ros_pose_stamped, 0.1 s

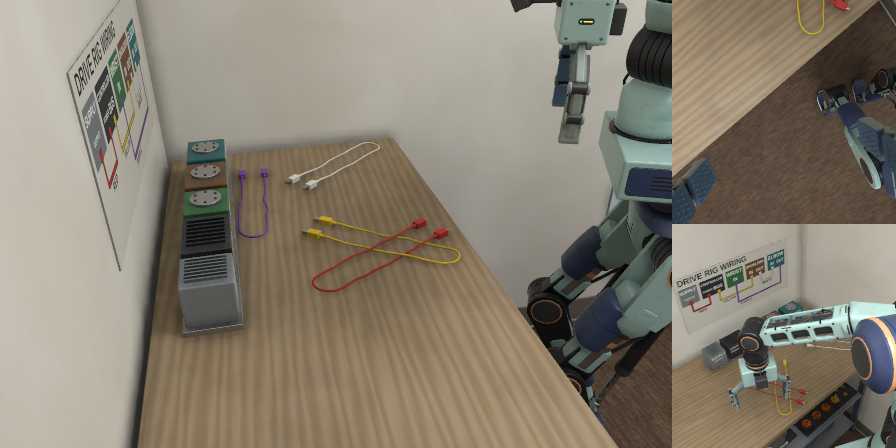R 238 361 329, 0 0 -100, 0 -100 0, 138. Base. Camera 349 1225 649, 23 -83 -51, -97 -25 -3
pose: {position: {x: 0.2383, y: 0.3607, z: 0.3295}, orientation: {x: 1.000, y: 0.000, z: 0.000, w: 0.000}}
gripper: {position: 0.1380}
base: {forward: 0.0000, left: 0.0000, turn_left: 0.000}

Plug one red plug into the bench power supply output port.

pose: {position: {x: 0.2383, y: 0.3608, z: 0.3295}, orientation: {x: 1.000, y: 0.000, z: 0.000, w: 0.000}}
base: {forward: 0.0011, left: -0.0011, turn_left: 0.005}
